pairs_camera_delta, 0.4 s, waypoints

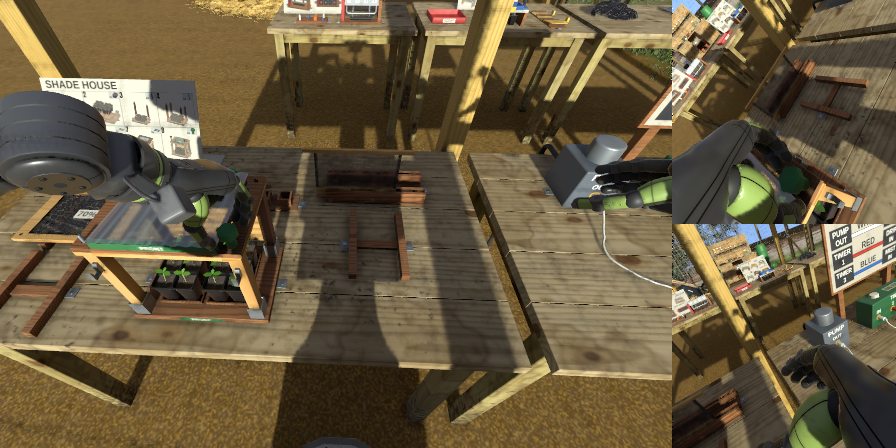R 377 -53 445, -55 -5 83, 73 -51 46, 79, tips 15 0 124, 21 94 125, 4 94 125, -12 93 122, -28 95 107. L -162 7 447, -3 66 75, -53 62 -57, 42, tips 15 -18 124, 24 -75 125, 6 -75 125, -10 -40 66, -22 -39 60. Base. Head 2 48. Camera 610, 0 -67 -74

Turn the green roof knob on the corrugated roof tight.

R: position x=+1 y=+0 z=+1 grip=+1 thumb thumb_x=+0 thumb_y=+1 thumb_z=+0 index index_x=+0 index_y=+0 index_z=+0 middle middle_x=+1 middle_y=+0 middle_z=+0 ring ring_x=+0 ring_y=+0 ring_z=+0 little little_x=+0 little_y=+0 little_z=+0 | L: position x=+0 y=+1 z=-2 rotation rx=+1.4 ry=-29.2 rz=-32.9 grip=-1 thumb thumb_x=+0 thumb_y=+1 thumb_z=+0 index index_x=+1 index_y=-1 index_z=+0 middle middle_x=+0 middle_y=+1 middle_z=+0 ring ring_x=+0 ring_y=+0 ring_z=+0 little little_x=+0 little_y=+0 little_z=+0 | base forward=+0 left=+0 turn_left=+0.0 | head pan=-0.6 tilt=-0.2
